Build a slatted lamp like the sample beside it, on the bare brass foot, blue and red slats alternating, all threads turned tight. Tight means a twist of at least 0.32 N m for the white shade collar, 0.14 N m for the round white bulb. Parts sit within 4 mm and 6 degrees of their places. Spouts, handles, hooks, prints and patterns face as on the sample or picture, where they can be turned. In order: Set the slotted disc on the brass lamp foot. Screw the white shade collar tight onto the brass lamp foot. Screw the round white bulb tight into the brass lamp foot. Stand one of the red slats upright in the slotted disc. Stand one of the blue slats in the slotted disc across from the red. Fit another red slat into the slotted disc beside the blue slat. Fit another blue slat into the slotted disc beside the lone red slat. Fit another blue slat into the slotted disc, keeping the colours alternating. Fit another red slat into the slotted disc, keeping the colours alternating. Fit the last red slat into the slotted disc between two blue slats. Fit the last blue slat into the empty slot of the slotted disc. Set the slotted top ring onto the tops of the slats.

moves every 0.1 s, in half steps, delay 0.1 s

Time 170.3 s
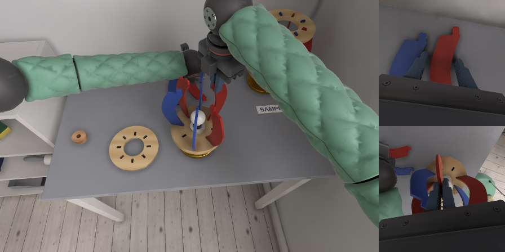C560 R515615341501600500560500420005e574571230 L497675406499586550600500501055e394585318

hold
hold
hold
L499496498500500500493
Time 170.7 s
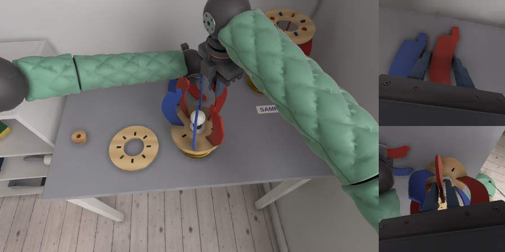C560 R515617341501600500560499420015e574572230 L498675407499587550600500501048e394585318

hold
L499496498500500500493
R501496497
hold
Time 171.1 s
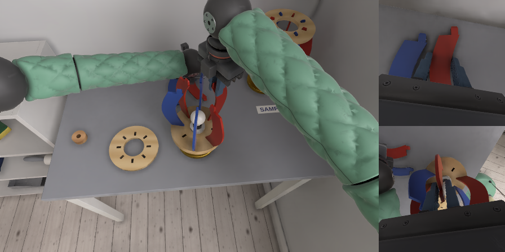C560 R515617341501600500560500420015e574572229 L498675407500587550600500501039e394584318

hold
L501496497502500499493
L500496496502500499504
L500496496500500500500
hold
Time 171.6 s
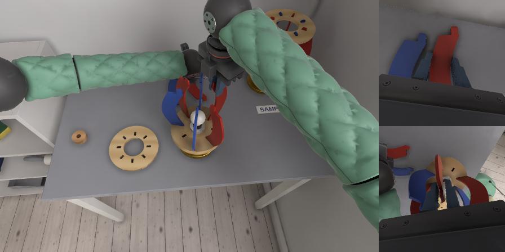C560 R515617341501600500560500420015e574572230 L498675407500586550600500501039e394585318

hold
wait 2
R501484497 L498476496499498498500
R500468496 L493450495496496495500
R498446496 L481422489489494487500
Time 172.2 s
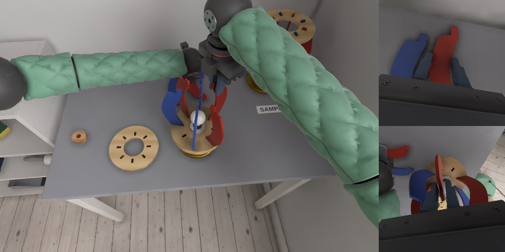C560 R515615341501600500560500420015e575571230 L497672406500587549600499502039e393584318

R497432495 L466406481482492482500
R492424493503498501500 L447406472481490478500
R488430488505496502500 L431418467478488477500
R477438484511494504500 L418436459478488477500
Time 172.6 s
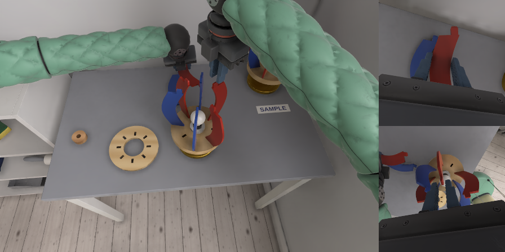C560 R514602340501600502560501420015e576567231 L489654402509591539599486509039e377579320

R466448476513494505500 L412450456478488477500
R456468468515492504500 L409460449478488477500
R447484463515490504500 L406466443477488476500
R443498461515490504500 L413474431478488477500
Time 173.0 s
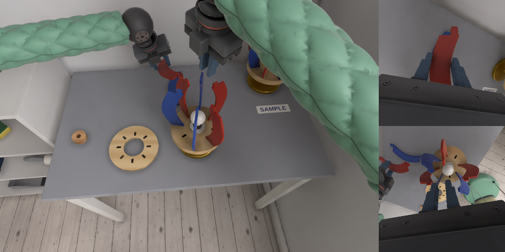C560 R505593335498599512564510424015e579566229 L470644393522594526594472521039e352574316

R443506461515490504500 L420478421478488477500
R443512461515492504500 L433480408478490477500e407470463
R442512462515492504500 L444484398477488476500
R442510459515490504500 L458490389477488475500
